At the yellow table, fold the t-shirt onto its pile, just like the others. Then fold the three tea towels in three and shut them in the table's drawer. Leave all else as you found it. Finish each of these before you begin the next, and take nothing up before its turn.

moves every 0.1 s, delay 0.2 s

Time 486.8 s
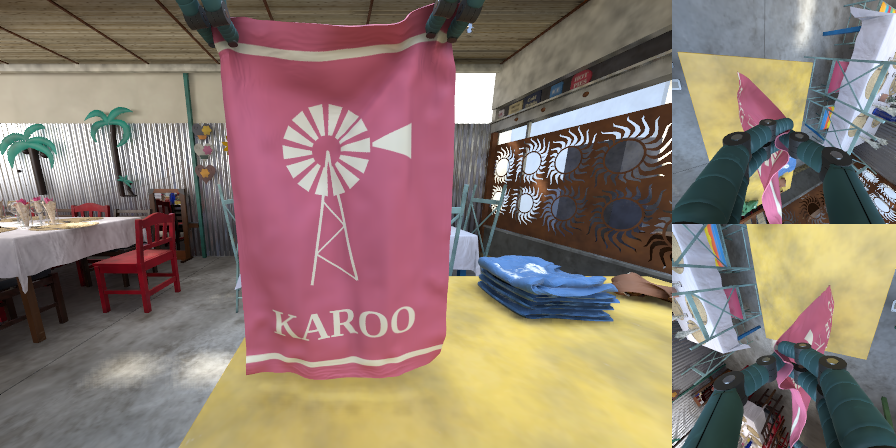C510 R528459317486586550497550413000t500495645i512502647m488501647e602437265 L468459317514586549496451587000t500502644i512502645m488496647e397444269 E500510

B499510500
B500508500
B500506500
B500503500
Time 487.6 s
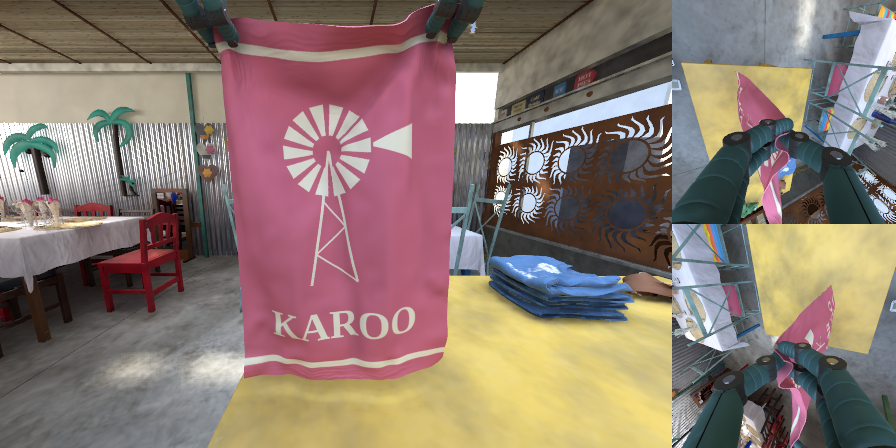C510 R528459317486586550497550413000t500495645i512502647m488501647e601437265 L468459317514586549496451587000t500502644i512502645m488496647e397444269 E500510

hold
hold
hold
hold
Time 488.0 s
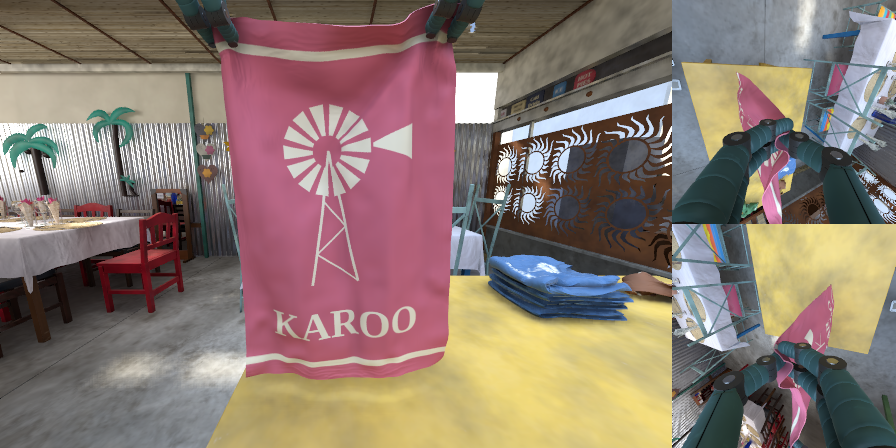C510 R528459317486586550497550413000t500495645i512502647m488501647e602437265 L468459317514586549496451587000t500502644i512502645m488496647e397444269 E500510

hold
E500514
E500541
E500571
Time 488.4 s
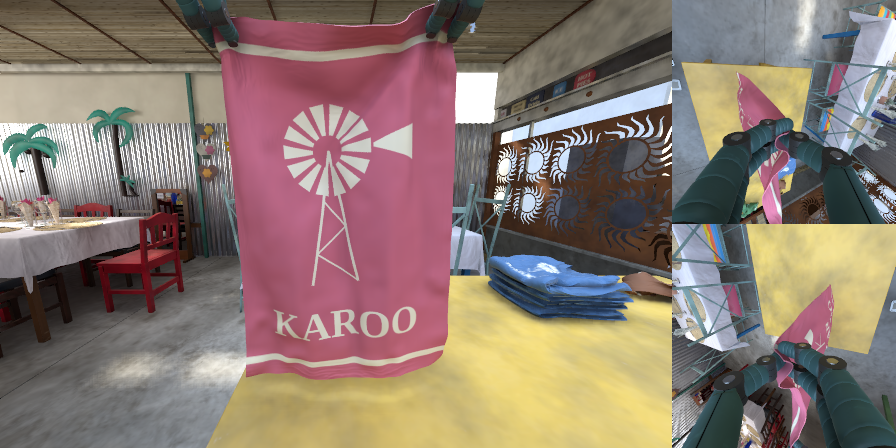C510 R528458317486586550497550413000t500495645i512502647m488501647e601436265 L468458317514586549496451587000t500502644i512502645m488496647e397444269 E500511

E500588
E500582
E500556
hold
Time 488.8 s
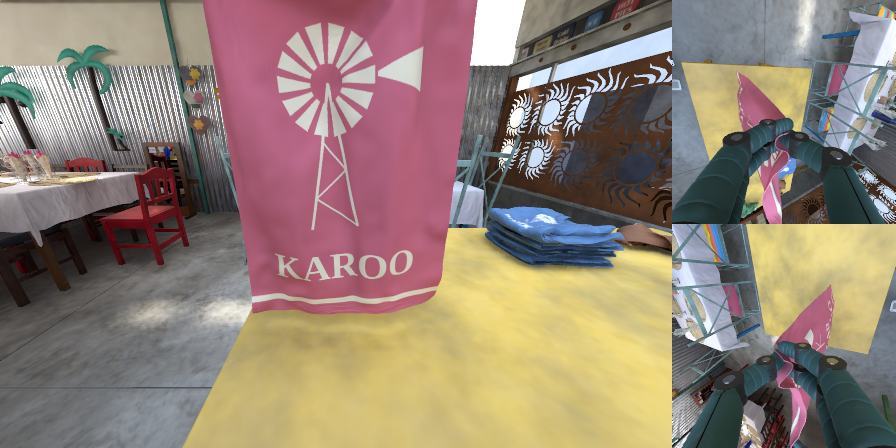C529 R528451318486586550497550413000t500495645i512502647m488501647e601429266 L468451318514586549496451587000t500502644i512502645m488496647e397437270 E500529

hold
hold
hold
hold
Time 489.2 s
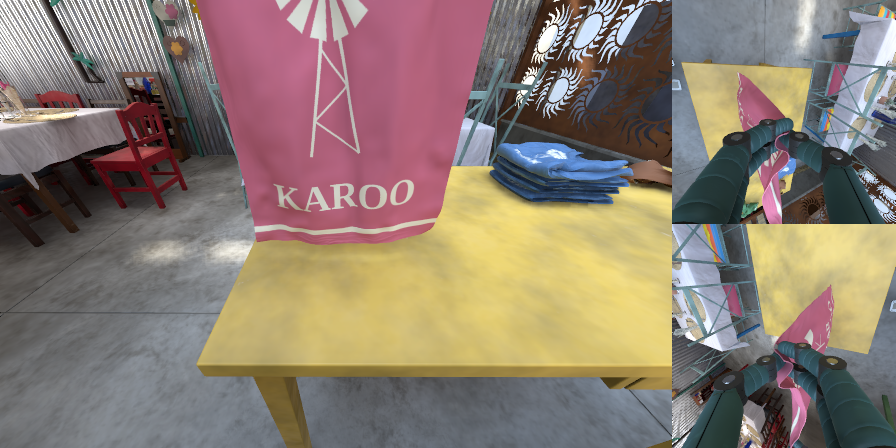C535 R528449318486586550497550413000t500495645i512502647m488501647e601427266 L468449318514586549496451587000t500502644i512502645m488496647e397435271 E500535

hold
hold
hold
R500500503 L500500503
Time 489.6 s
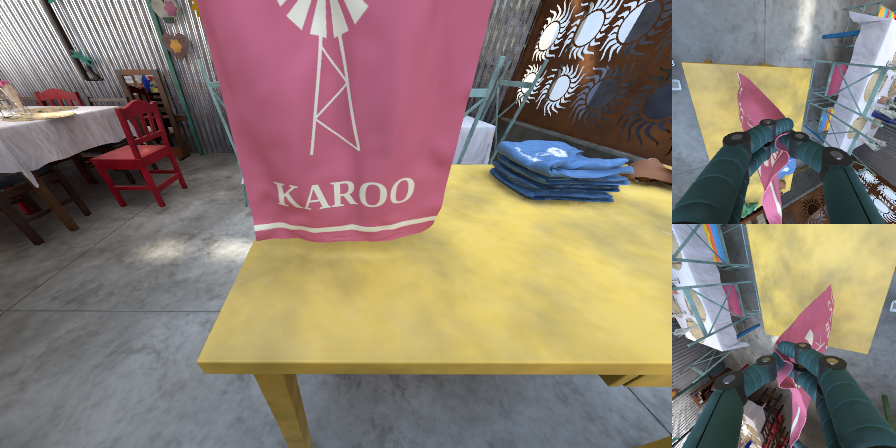C535 R528449318486586550497550413000t500495645i512502647m488501647e601427266 L468449318514586549496451587000t500502644i512502645m488496647e397435271 E500535

R500501507 L500501507
R500501511501500499500 L501501511501500501500
R501501515 L501501515502499502500
R501501519502501498500 L501501519502499502500
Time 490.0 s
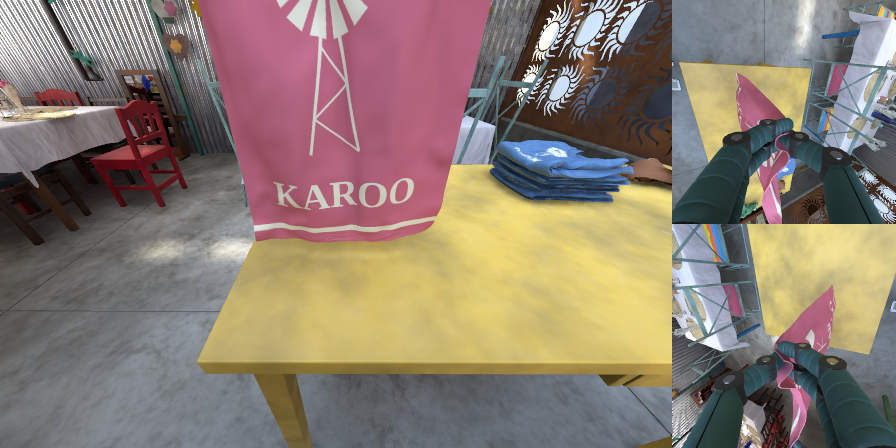C535 R528450321487585550497550414000t500495645i512502647m488501647e601428267 L468450321513586550496450587000t500502644i512502645m488496647e398435272 E500535

R501501522502501498500 L502501521502500502500
R500501523502501498500t500524485 L501501523502500502500
R501501524502501498500 L501501523502499502500
R501501524502501499500 L501502523502499502500
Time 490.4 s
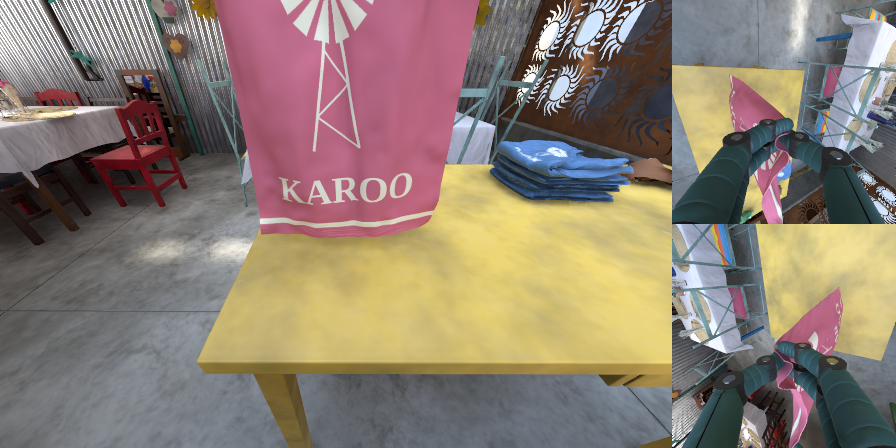C535 R529450331490584553498553415000t500495645i512502647m488501647e597429270 L469450331510585552497448585000t500502644i512502645m488496647e402436274 E500535

R501501523502501499500 L501501523503499502500
R501502523502501498500 L502501524
R501501524503500498500 L502501523502499502500
R500501524503500498500 L501501523503499502500
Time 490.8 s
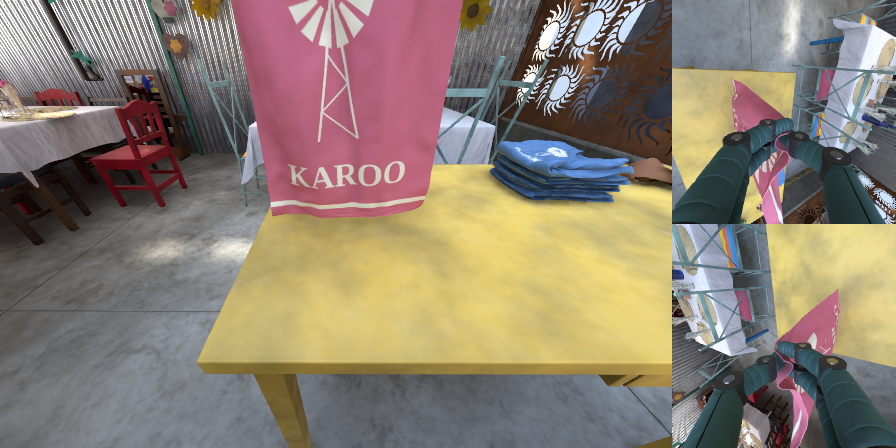C535 R529451342493583555498555416000t500495645i512502647m488501647e593430273 L470451342507583555497445584000t500502644i512502645m488496647e407436277 E500535

R501501523502501498500 L501501523503500502500
R501501523502501498500 L501502523502500502500
R500501524502501498500 L501501524502499502500
R501501524502501498500 L502501524503499502500
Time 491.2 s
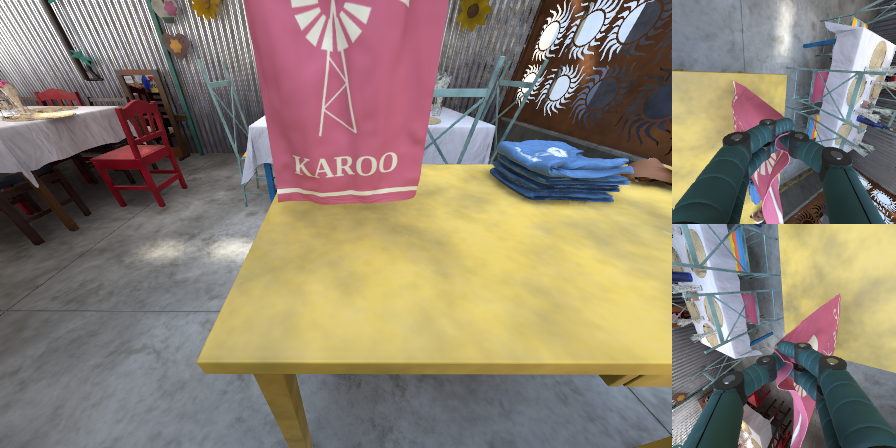C535 R529451351495582557499557418000t500495645i512502647m488501647e588431276 L470451351505582557499443582000t500502644i512502645m488496647e412437280 E500535

R501501523503501499500 L502501523503499502500
R501502523503501499500 L501501523502499502500
R501502523502500498500 L501501522502500502500
R500501520502500498500 L501501519502500502500
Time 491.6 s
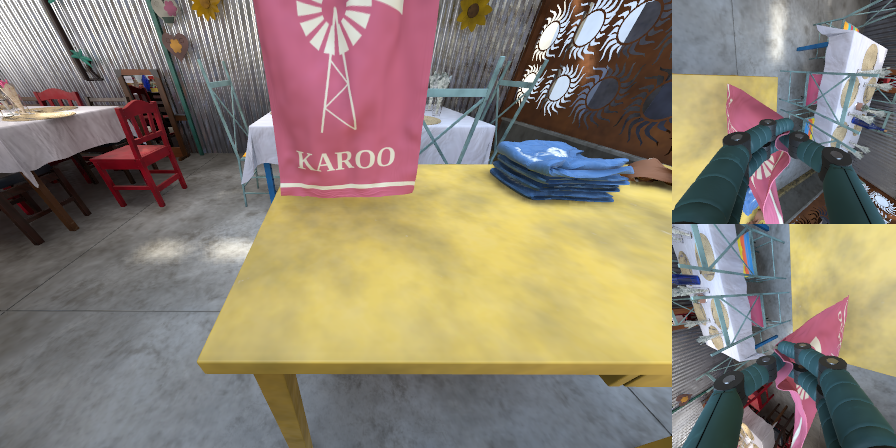C535 R530452363498580560499560420000t500495645i512502647m488501647e582432279 L470451362501580560499440580000t500502644i512502645m488496647e419437282 E500535

R500500516 L501501516502499501500
R500500512501501499500 L501500512502499501500
R501501508 L501500508
R501500504 L500500504
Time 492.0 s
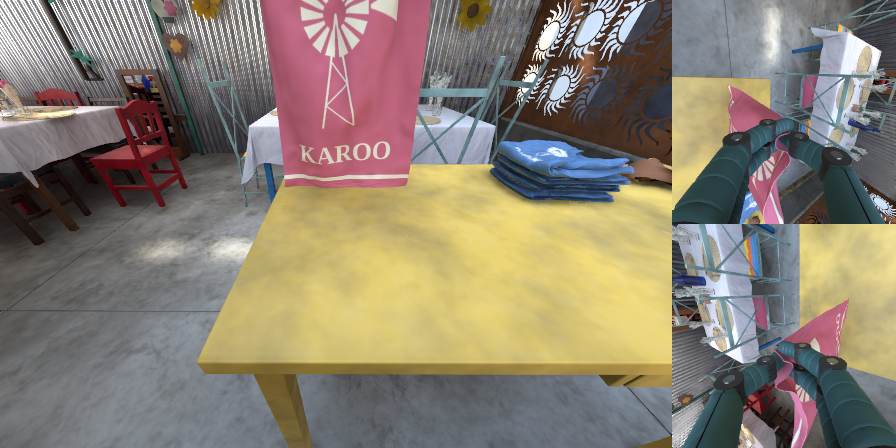C535 R530452369499579561500561421000t500495645i512502647m488501647e577432281 L471452368500579561500439579000t500502644i512502645m488496647e424437284 E500535

R500500501501500500500
hold
hold
hold
